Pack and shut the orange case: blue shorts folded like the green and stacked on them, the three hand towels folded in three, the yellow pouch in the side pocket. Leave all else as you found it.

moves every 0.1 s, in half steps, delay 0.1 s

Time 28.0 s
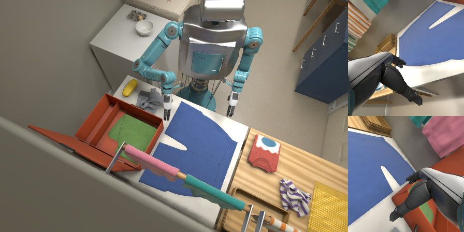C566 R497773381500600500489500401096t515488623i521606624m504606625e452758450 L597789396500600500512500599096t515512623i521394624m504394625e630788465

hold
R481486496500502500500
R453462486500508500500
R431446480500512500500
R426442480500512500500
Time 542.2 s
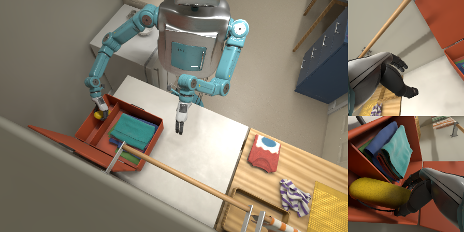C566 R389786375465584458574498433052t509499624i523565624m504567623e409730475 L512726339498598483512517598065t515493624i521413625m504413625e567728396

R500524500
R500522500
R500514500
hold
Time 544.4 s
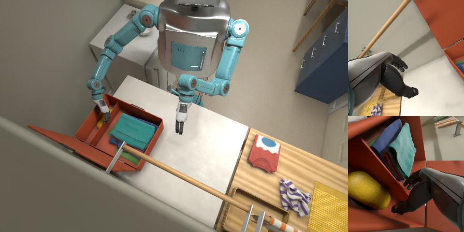C566 R389792376465584458574498433060t517501625i522576623m504578624e411733474 L512726339498598483512518598065t515493624i521413625m504413625e567728396

Ri499500502m500499501
Ri500502502
Ri500501501
R500498500
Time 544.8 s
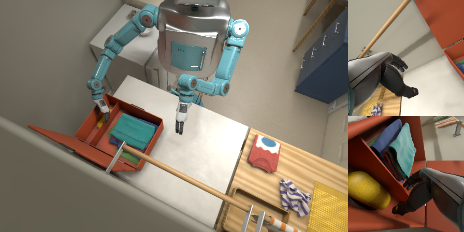C566 R389792376465584458574498433061t515501625i521577626m504577625e411733474 L512726339498598483512518598065t515493624i521413625m504413625e567728396

R501480501
R503456500
R503442500
R503442503
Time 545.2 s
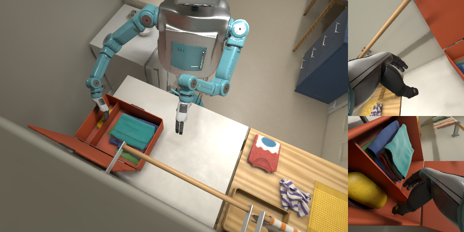C566 R389785376464584458574498433061t515501625i521576626m504577625e408729476 L512726339498598483512518598065t515493624i521413625m504413625e567728396

R503446503
R503448503
R503452503
R503454503
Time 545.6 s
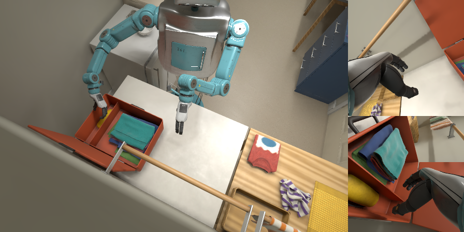C566 R390774376464584458574498433061t515501625i521576626m504577625e405724479 L512726339498598483512517598065t515493624i521413625m504413625e567728396

R501470501
R500488500
hold
hold
hold
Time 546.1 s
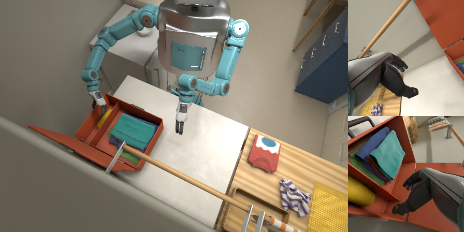C566 R390770376465584458574498433061t515501625i521576626m504577625e404722479 L512726339498598483512517598065t515493624i521413625m504413625e567728396

R493486499498506487500t500508500i500509500m500509500
R487474499496514475500
R484468499495518468500
R484470499495518468500e496494502
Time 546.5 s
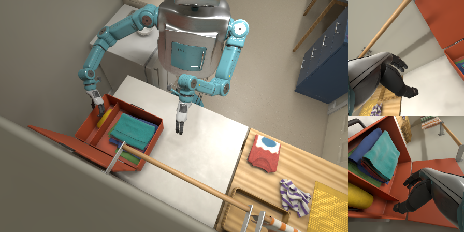C566 R388766376474587459567486427062t516508625i521585626m504585625e403722479 L512726339498598483512518598065t515493624i521413625m504413625e567728396

R484470499495518468500e496494502
R484470499495518468500
R484470499495518468500
R484470499493518469500
